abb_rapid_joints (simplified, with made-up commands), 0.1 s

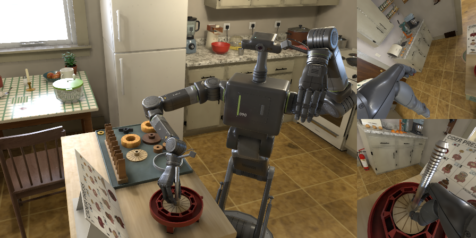R joints 71 52 -87 102 40 -50 89, 550 -190 91, 12 37 -92, 97 -26 2, 20, tips 15 26 124, 24 62 126, 6 61 125, -10 43 56, -22 42 51. L joints 118 23 -52 57 63 -113 26, 531 214 590, 0 0 -100, -100 0 0, 96, tips 15 12 123, 21 -106 124, 4 -106 125, -13 -107 122, -28 -104 102. Torso joints 363. Base. Camera 1484 210 999, -82 -35 -46, -40 91 3
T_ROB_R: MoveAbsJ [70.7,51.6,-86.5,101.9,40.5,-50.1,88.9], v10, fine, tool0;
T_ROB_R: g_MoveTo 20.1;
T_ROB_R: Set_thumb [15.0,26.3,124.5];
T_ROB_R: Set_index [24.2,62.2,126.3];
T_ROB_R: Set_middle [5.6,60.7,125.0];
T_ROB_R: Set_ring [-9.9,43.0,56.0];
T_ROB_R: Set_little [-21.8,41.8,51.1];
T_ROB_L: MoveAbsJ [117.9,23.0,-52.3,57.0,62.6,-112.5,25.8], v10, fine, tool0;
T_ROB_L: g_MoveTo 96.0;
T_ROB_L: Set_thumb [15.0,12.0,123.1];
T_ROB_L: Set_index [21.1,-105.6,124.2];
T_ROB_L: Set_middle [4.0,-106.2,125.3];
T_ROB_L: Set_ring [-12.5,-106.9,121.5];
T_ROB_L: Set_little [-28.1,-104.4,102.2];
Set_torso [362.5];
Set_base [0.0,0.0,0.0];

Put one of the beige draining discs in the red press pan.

T_ROB_R: MoveAbsJ [70.2,51.5,-86.5,101.8,39.9,-49.9,89.2], v40, fine, tool0;
T_ROB_R: g_MoveTo 5.1;
T_ROB_R: Set_thumb [18.4,47.9,117.7];
T_ROB_R: Set_index [21.1,46.0,120.2];
T_ROB_R: Set_middle [5.7,55.0,122.8];
T_ROB_R: Set_ring [-10.2,42.4,56.1];
T_ROB_R: Set_little [-21.5,41.9,51.3];
T_ROB_L: MoveAbsJ [117.9,23.0,-52.3,57.1,62.6,-112.5,25.8], v10, fine, tool0;
